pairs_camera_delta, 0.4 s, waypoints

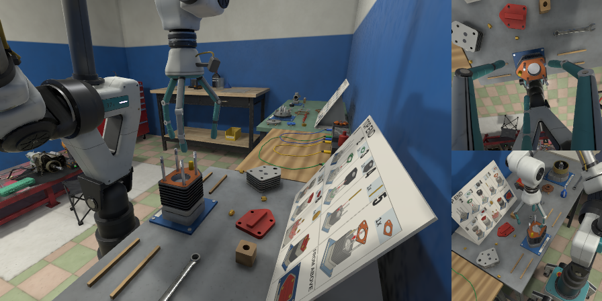R -88 -30 564, 2 93 36, -90 17 -40, 109, tips 0 -61 200, 53 30 200, -53 31 200. Camera 392, -2 -93 -36

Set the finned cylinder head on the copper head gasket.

position x=+100 y=-14 z=+73 rotation rx=+0.1 ry=+26.3 rz=+10.3 grip=+1 thumb thumb_x=+0 thumb_y=+0 thumb_z=+0 index index_x=+1 index_y=+0 index_z=+0 middle middle_x=-1 middle_y=+0 middle_z=+0
